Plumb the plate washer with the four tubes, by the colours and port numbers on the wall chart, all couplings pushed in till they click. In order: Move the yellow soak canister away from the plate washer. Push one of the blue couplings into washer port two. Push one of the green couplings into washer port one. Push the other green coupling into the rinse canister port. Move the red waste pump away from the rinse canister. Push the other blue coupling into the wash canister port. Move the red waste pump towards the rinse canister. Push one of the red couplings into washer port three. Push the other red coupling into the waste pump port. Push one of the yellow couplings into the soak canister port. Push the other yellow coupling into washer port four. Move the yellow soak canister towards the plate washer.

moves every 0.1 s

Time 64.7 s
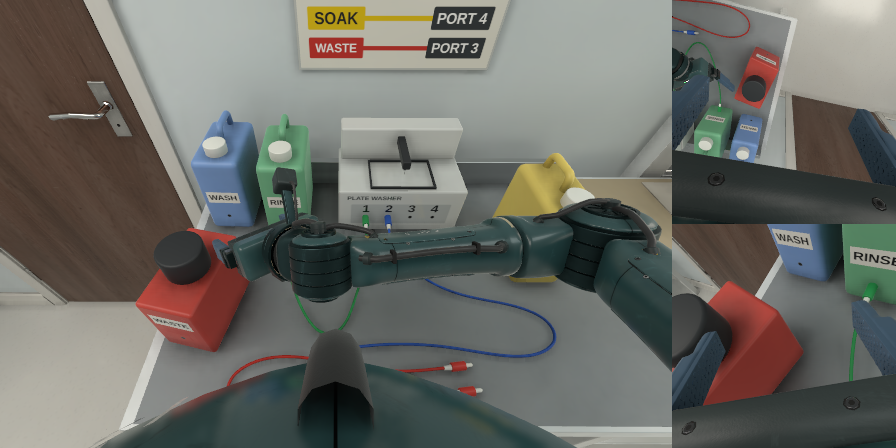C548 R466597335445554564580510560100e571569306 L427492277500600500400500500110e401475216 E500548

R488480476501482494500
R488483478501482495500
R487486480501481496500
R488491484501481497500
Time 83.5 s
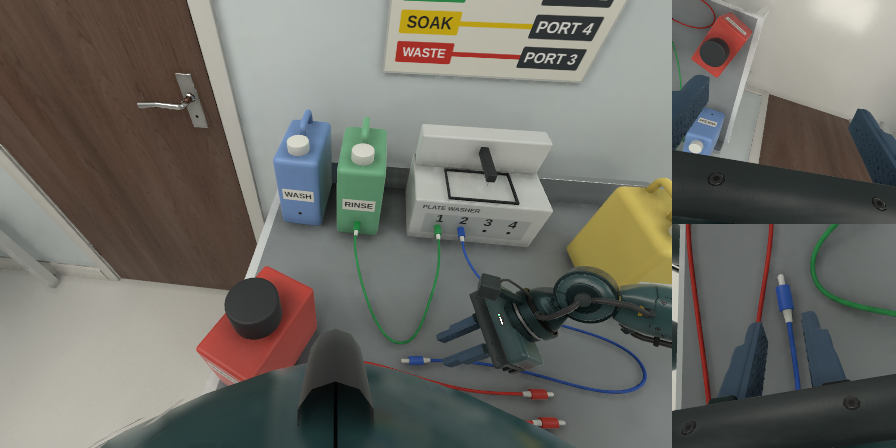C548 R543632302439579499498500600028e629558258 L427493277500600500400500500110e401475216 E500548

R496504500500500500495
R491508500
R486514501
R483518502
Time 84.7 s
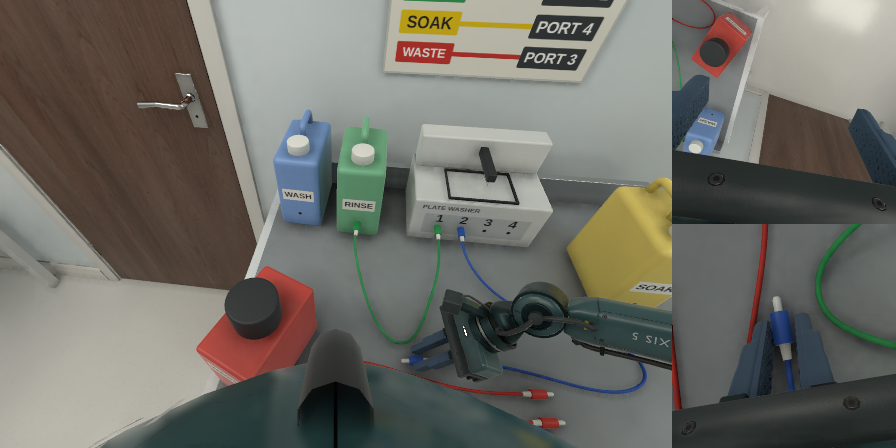C548 R534643303439579498498500600015e623567264 L427493277500600500400500500110e401475216 E500548

hold
hold
R500499500
R500496500
R499491499500501501500
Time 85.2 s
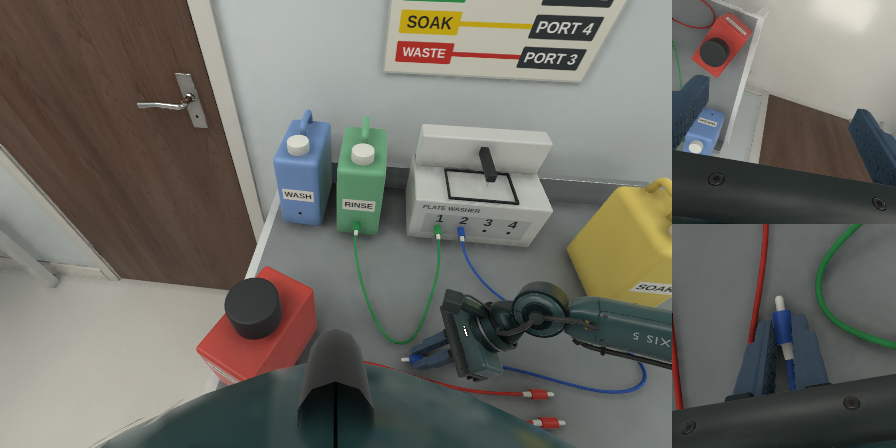C548 R534642303439579498498501600014e623566264 L427493277500600500400500500110e401475216 E500548

R497483501500502503500
R494478503500503506500
R491477505500506509500
R488479506499508513500
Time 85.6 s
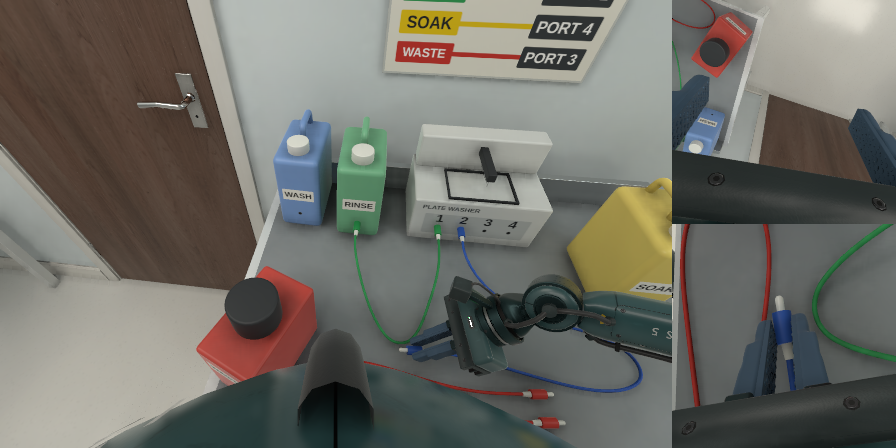C548 R532635304434575501502500600014e625564262 L427493277500600500400500500110e401475216 E500548

R487481509499509515500
R485484511500510516500
R483486512501511516500
R481487513501511515500
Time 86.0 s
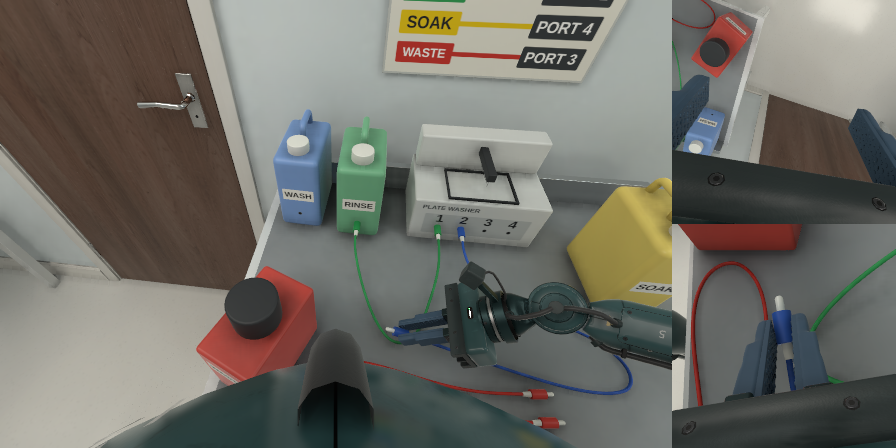C548 R525626308418556513518503598014e625566259 L427493277500600500400500500110e401475216 E500548

R479486516501512515500
R477486518502513514500
R476485520503514513500
R475485522503514512500
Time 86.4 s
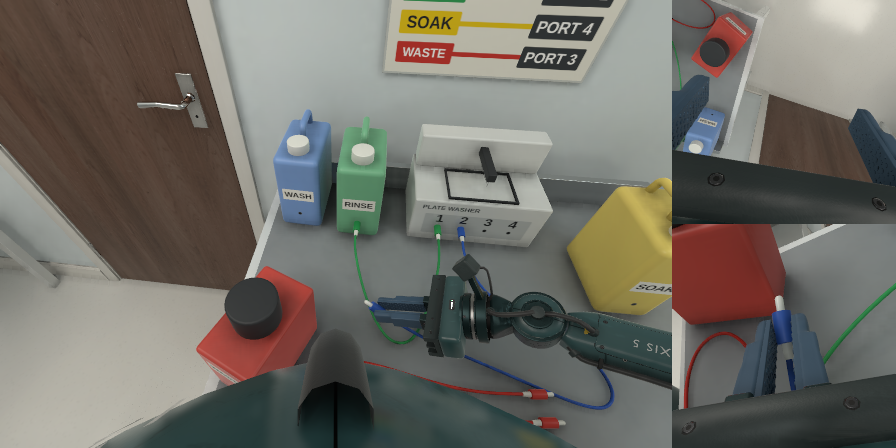C548 R516620316412537531535506593014e622574259 L427493277500600500400500500110e401475216 E500548

R475484524503515509500
R475484525503516507500e487489542
R478483527502517504500e483485547
R480485528500518499500e478486546
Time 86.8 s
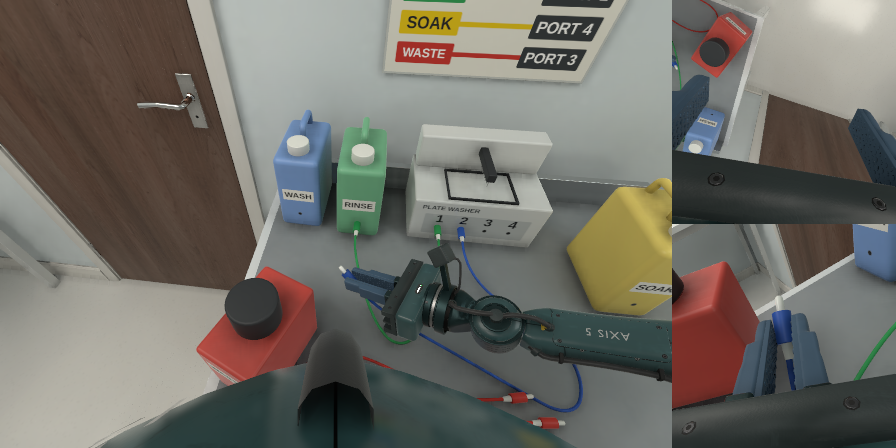C548 R505613327419525553556508583014e615572274 L427493277500600500400500500110e401475216 E500548

R484487529498518495500e475486543
R486489527497517493500e473485540
R489492525495516492500e471485536
R490494524492515491500e470485533
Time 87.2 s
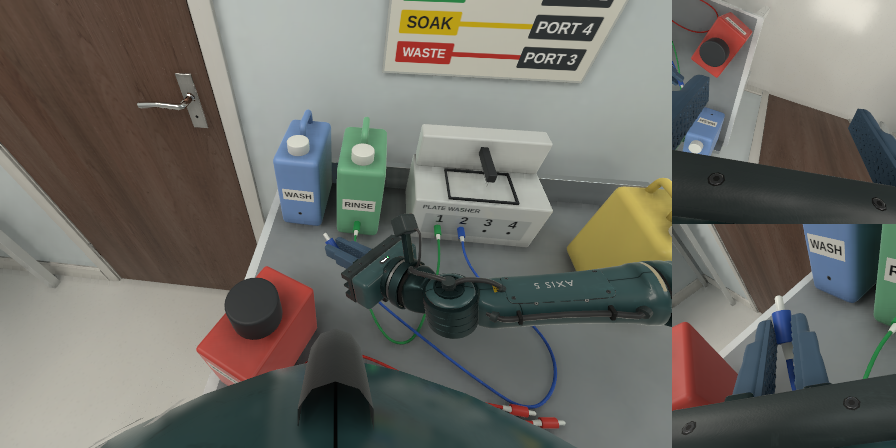C548 R498608339437535570575505565014e604566292 L427493277500600500400500500110e401475216 E500548

R491497522491514490500
R492499520490513490500
R492502520489513491500
R491505519488513492500
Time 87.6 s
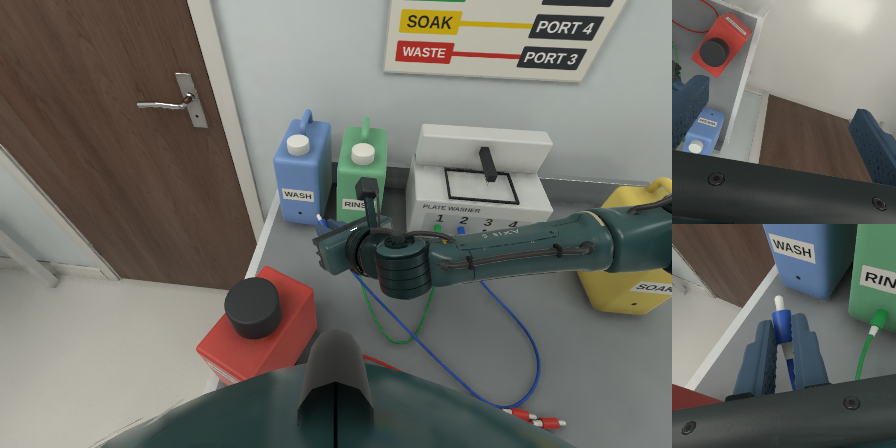C548 R495607349458553574588501548014e590559304 L427492277500600500400500500110e401475216 E500548

R489509518487513492500
R488513519487513493500
R486517519488514495500
R484520519489514496500
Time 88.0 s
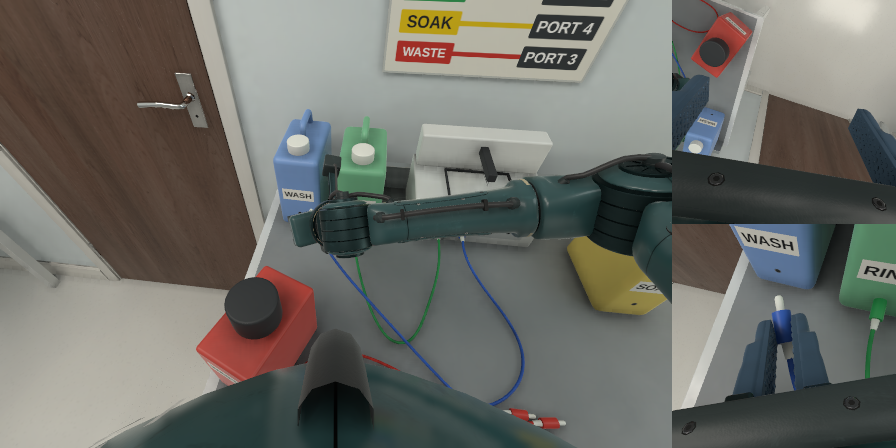C548 R489613357479570568596500529014e573558310 L427493277500600500400500500110e401475216 E500548

R483523518491515497500
R482525518493517499500
R483526516495518500500
R486524515498518500500
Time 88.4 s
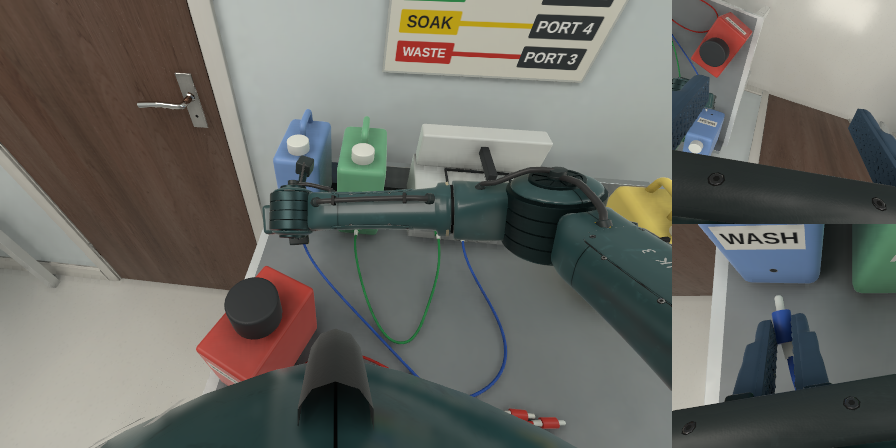C548 R482624365498578562600499505014e553563310 L427493277500600500400500500110e401475216 E500548

R489521513500516501500
R492518511501513501500
R495513508501508501500
R498507504501504500500
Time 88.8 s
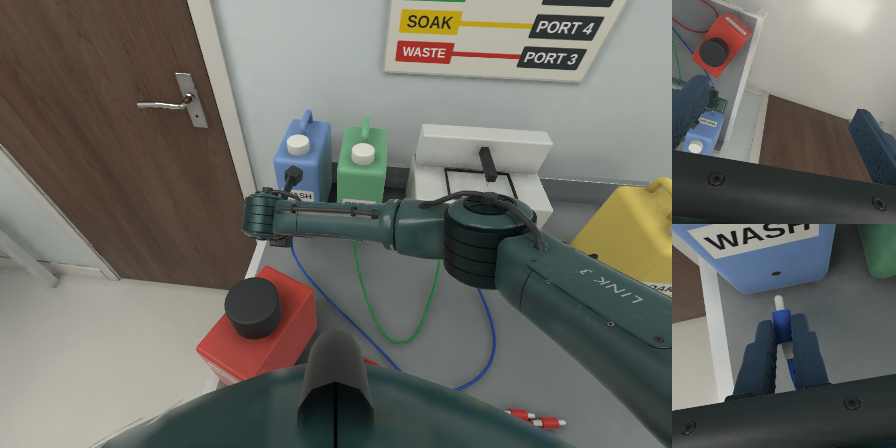C548 R478632369509579561599500485014e539567306 L427493277500600500400500500110e401475216 E500548

R500503502500502500500
hold
hold
hold
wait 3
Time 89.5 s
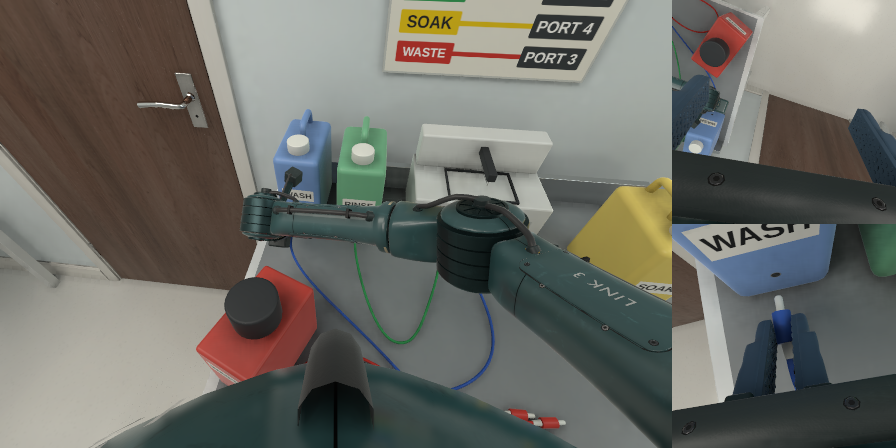C548 R478632370510579561599500484014e538568306 L427493277500600500400500500110e401475216 E500548

R500501503
R501502506
R502502509
R503501511
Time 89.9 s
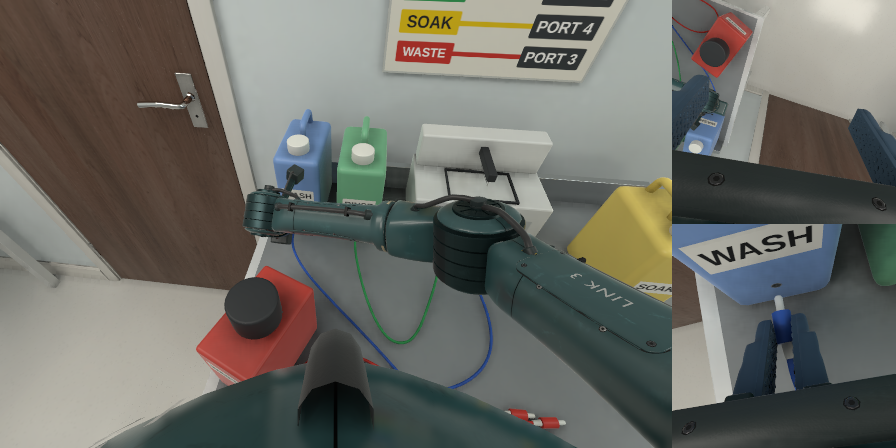C548 R479633373510579561599500484014e537568306 L427493277500600500400500500110e401475216 E500548

R502501512
R502500512
R502500512
R503500514500500500500
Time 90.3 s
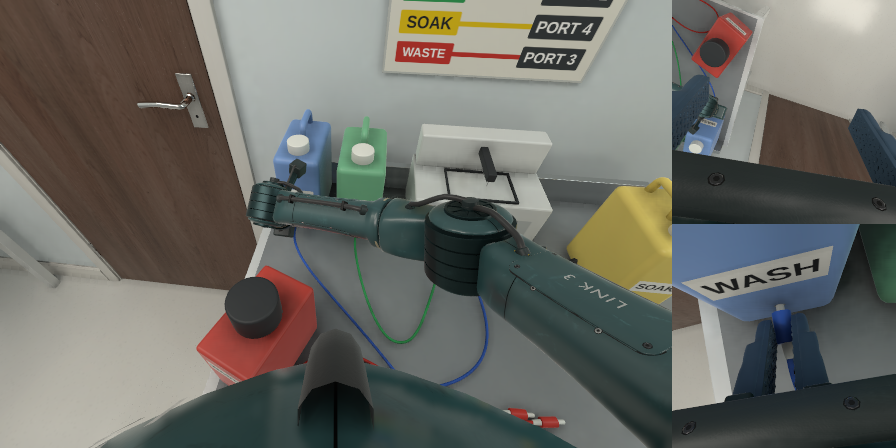C548 R479633377510579560599500483014e534567305 L427492277500600501400500500110e401475217 E500548

R502500513
R503500514
hold
R502500509
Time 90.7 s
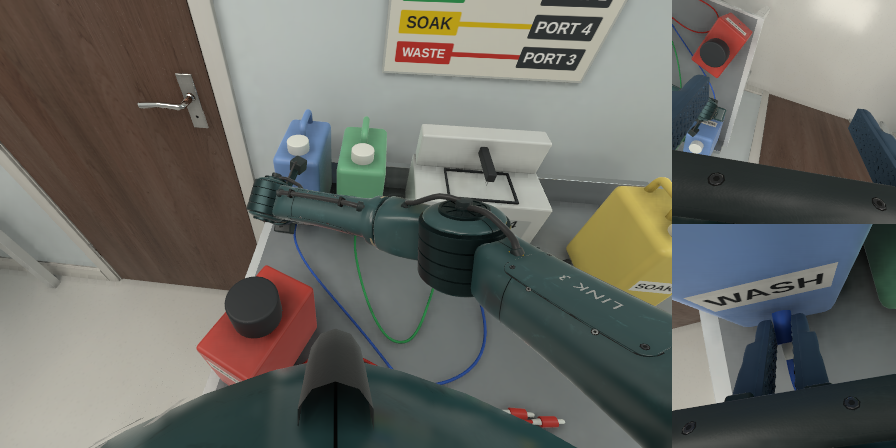C548 R480633379510580559599499483014e532567305 L427492277500600501400500500110e401475217 E500548

R501500504
R500500499
R500500498
hold
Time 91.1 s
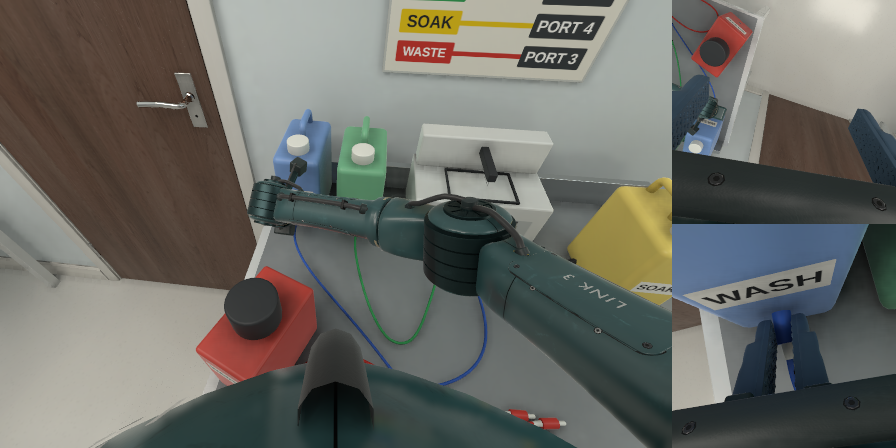C548 R480633378510579561599500484014e534567305 L427493277500600500400500500110e401475216 E500548

hold
hold
R500499499500501500515
R500499500
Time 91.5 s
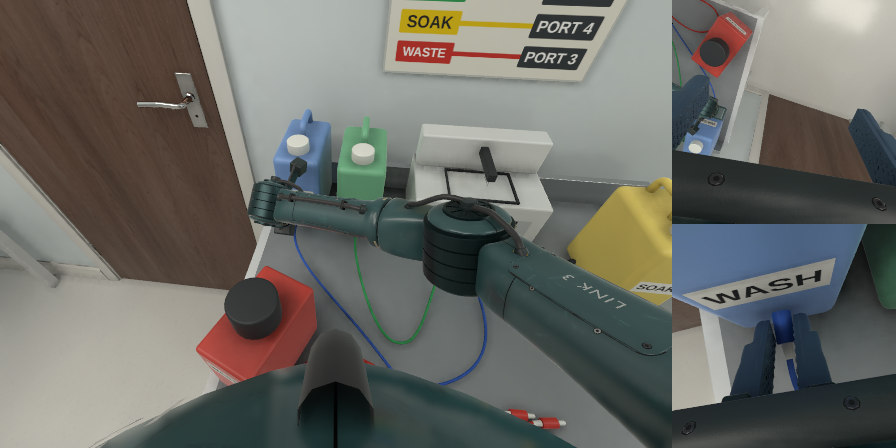C548 R480633378510579561599500483021e534567305 L427493277500600500400500500110e401475216 E500548

R500496498
R500491494500499500500
R503484487501498500500
R509478481502498500500
